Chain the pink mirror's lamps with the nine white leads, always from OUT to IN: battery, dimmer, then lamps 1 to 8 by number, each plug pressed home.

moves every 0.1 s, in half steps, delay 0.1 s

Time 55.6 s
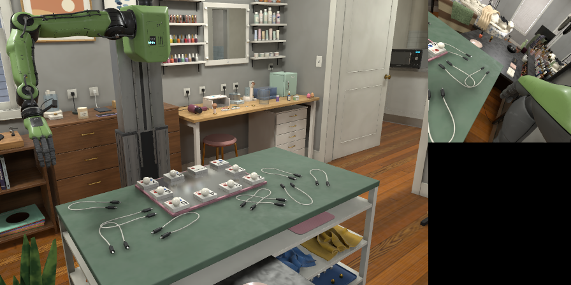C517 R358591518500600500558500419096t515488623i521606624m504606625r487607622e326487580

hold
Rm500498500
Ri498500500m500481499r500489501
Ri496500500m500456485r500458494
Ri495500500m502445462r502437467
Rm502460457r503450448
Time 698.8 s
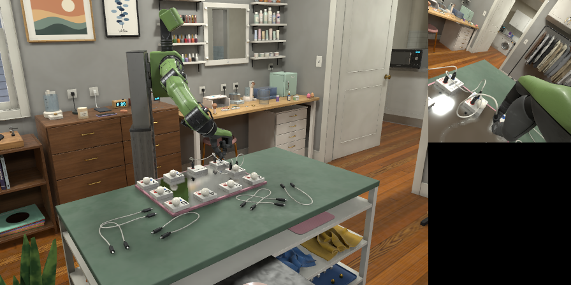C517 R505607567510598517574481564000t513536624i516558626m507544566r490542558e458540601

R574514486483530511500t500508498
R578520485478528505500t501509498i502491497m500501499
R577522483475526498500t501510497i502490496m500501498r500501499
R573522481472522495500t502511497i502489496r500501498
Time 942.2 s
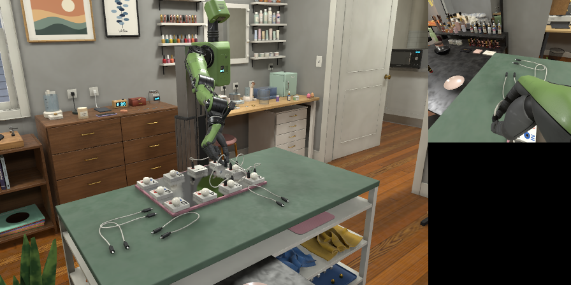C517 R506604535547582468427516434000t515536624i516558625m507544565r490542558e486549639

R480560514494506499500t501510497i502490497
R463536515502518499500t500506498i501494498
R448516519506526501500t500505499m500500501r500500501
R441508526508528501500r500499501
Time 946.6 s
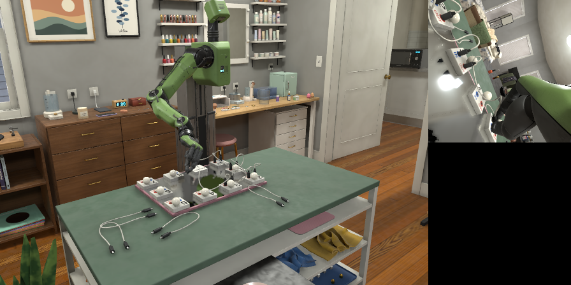C517 R471620560473574439569471434000t515536625i516558625m507544567r490541560e428570664

R478524502491476530500
R477530504493478532500
R484538506493480529500
R491540508494482524500
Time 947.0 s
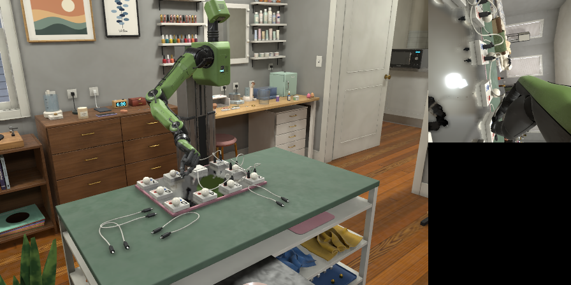C517 R467624560469564430584485449000t515536625i516558625m507544567r490541560e427570665

R498526507
R500510503498496504500
hold
hold
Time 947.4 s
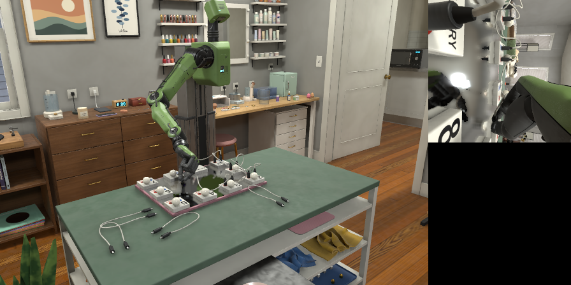C517 R465630561468559425590493456000t515536625i516558625m507544567r490541560e428573667

R500516500
R500530500
R500532500
R501520502t501505499m500499501
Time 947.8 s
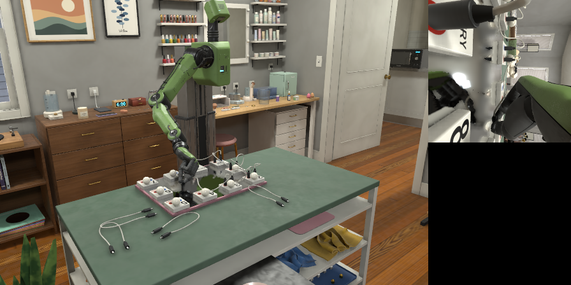C517 R465633561468559426590493456000t515536625i516558625m507544567r490541560e431576667

R501510502t500502499i500498499m499500502r500500501
R501502502500500500500t500497500i500504500r500499504
Rt500493500i499507500m500500502r500499505
Rt500492500i499507500m500500502
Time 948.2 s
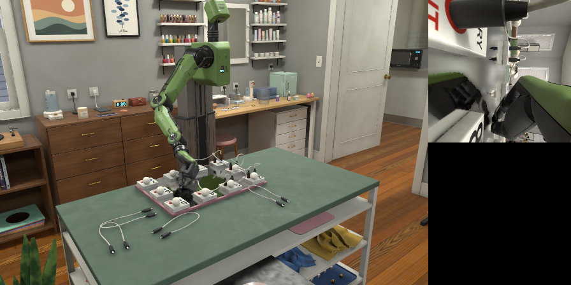C517 R466636561468559425590493456002t515535625i516559625m506544569r490541562e433577668

Rt500495500m500500502r500500502
Rm500500502
Rm500500502
R500494500m500500502
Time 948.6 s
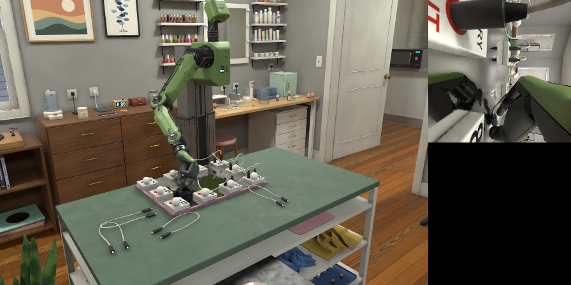C517 R466636561468559426590493456012t515528625i515566625m506544572r490540566e432577668

R494472499
R490450500m500500501
R490450503m500499501
R497466505501500502500
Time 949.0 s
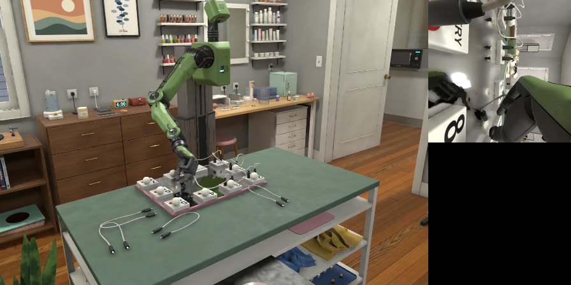C517 R464629561468559426590493456012t515528625i515566625m506544573r490540566e428573667

R500482503
hold
hold
hold
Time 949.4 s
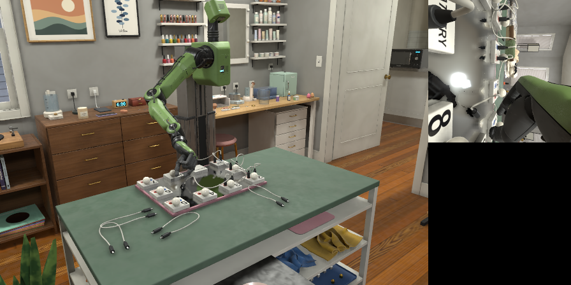C517 R464626561468559426590494456012t515528625i515566625m506543574r490540566e425569666

R504534499497496500500
R510564500497494500500
R510568500
R506542498
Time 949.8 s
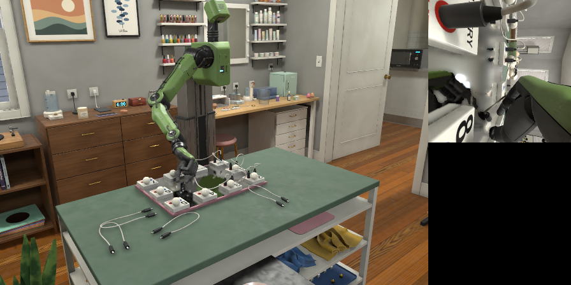C517 R465634561470558424591493458012t515528625i515566625m506543574r490540566e429575667

R503522500
R500508503500500500500
Rt505500500
Rt505505500i501496500
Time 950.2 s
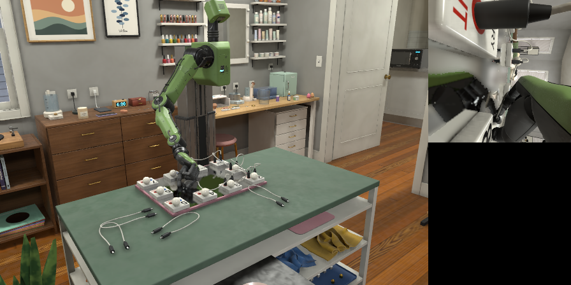C517 R466637561470557424591493459011t511528624i515566625m506543574r490540566e434579668

Rt504506500
Ri501495500
Rt503505500i500494500
Rt503505500i501494500
